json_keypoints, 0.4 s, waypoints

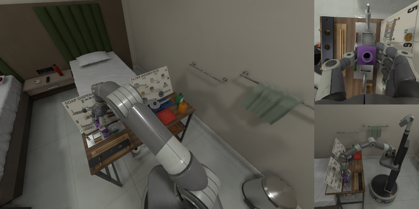R 506 541 128, -23 31 -92, 86 50 -5, 44, tips 0 -35 175, 30 32 178, 0 33 178, -30 32 178. Base. Camera 19 150 823, 67 -6 -74, -8 -100 0
{"arm": {"points": [533.9, 503.9, 238.5, 478.3, 524.6, 129.4, 533.6, 556.6, 126.0], "thumb": [0.0, -34.6, 175.3], "index": [30.3, 32.0, 178.1], "middle": [0.0, 32.6, 178.0], "ring": [-30.3, 32.1, 177.9]}, "base": [0.0, 0.0, 0.000]}

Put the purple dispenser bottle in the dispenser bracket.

{"arm": {"points": [534.2, 502.2, 234.4, 486.6, 528.4, 124.6, 529.7, 552.5, 122.8], "thumb": [0.0, -11.9, 168.6], "index": [30.3, 19.6, 174.9], "middle": [0.0, 17.7, 174.7], "ring": [-30.3, 20.8, 175.0]}, "base": [-0.1, 0.0, 0.000]}
